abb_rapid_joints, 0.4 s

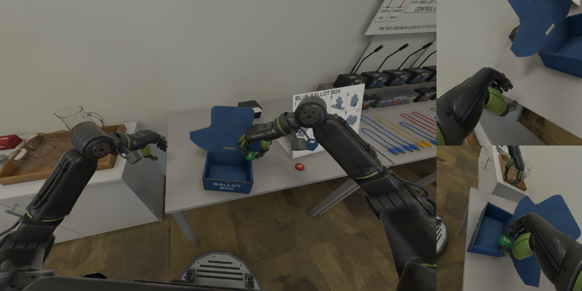R joints 56 38 -43 110 82 -81 -17, 445 -92 179, 2 4 -100, 28 96 5, 27, tips 15 25 124, 21 66 125, 4 70 126, -12 62 121, -28 64 109. L joints 17 48 -5 126 54 -77 9, 455 254 148, 17 -7 -98, -89 42 -19, 31, tips 15 -24 124, 21 -70 125, 4 -71 125, -13 -71 122, -28 -73 109. Torso joints 363. Base. Head 3 46. Camera 102 5 572, 69 4 -72, 6 -100 0
T_ROB_R: MoveAbsJ [56.3,38.4,-43.1,109.5,82.4,-81.5,-16.7], vmax, fine, tool0;
T_ROB_R: g_MoveTo 27.3;
T_ROB_R: Set_thumb [14.8,25.4,124.4];
T_ROB_R: Set_index [20.8,65.5,125.0];
T_ROB_R: Set_middle [3.7,69.9,126.1];
T_ROB_R: Set_ring [-12.2,62.1,121.5];
T_ROB_R: Set_little [-28.0,64.1,109.4];
T_ROB_L: MoveAbsJ [17.3,48.3,-4.9,125.9,54.1,-77.2,8.7], vmax, fine, tool0;
T_ROB_L: g_MoveTo 31.3;
T_ROB_L: Set_thumb [15.1,-23.9,124.0];
T_ROB_L: Set_index [20.5,-69.9,125.4];
T_ROB_L: Set_middle [4.1,-70.5,125.1];
T_ROB_L: Set_ring [-12.9,-71.3,121.7];
T_ROB_L: Set_little [-27.5,-73.2,109.0];
Set_torso [362.7];
Set_base [0.0,0.0,0.0];
Set_head [3.5,46.1];

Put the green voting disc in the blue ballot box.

T_ROB_R: MoveAbsJ [53.9,27.5,-50.1,98.0,80.6,-78.0,-32.5], vmax, fine, tool0;
T_ROB_R: g_MoveTo 12.3;
T_ROB_R: Set_thumb [14.8,27.5,124.3];
T_ROB_R: Set_index [20.8,66.3,125.0];
T_ROB_R: Set_middle [4.5,65.5,124.7];
T_ROB_R: Set_ring [-12.2,61.8,121.5];
T_ROB_R: Set_little [-28.0,63.8,109.5];
T_ROB_L: MoveAbsJ [17.2,48.3,-4.9,126.0,54.1,-77.1,8.8], vmax, fine, tool0;
T_ROB_L: g_MoveTo 31.2;
T_ROB_L: Set_thumb [15.0,-24.5,124.2];
T_ROB_L: Set_index [20.5,-70.0,125.4];
T_ROB_L: Set_middle [4.1,-69.9,124.9];
T_ROB_L: Set_ring [-13.0,-71.3,121.7];
T_ROB_L: Set_little [-27.4,-73.1,109.0];
